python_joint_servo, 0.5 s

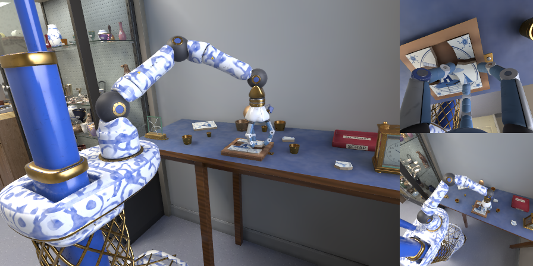R joints 16 54 -51 86 45 62 60, 416 -390 46, -1 0 -100, -73 -68 1, 48, tips 0 -32 146, 28 16 146, -27 16 146. Torso joints 528. Base. Camera -475 -696 399, 80 52 -31, 52 -85 -8
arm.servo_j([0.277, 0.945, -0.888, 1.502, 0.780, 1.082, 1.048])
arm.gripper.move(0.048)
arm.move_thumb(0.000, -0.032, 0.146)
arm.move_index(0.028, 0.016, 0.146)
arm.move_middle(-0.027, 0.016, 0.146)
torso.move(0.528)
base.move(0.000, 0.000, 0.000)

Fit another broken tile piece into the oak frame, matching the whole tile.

arm.servo_j([0.284, 0.954, -0.876, 1.503, 0.783, 1.069, 1.030])
arm.gripper.move(0.033)
arm.move_thumb(0.000, -0.030, 0.145)
arm.move_index(0.024, 0.014, 0.145)
arm.move_middle(-0.024, 0.014, 0.146)
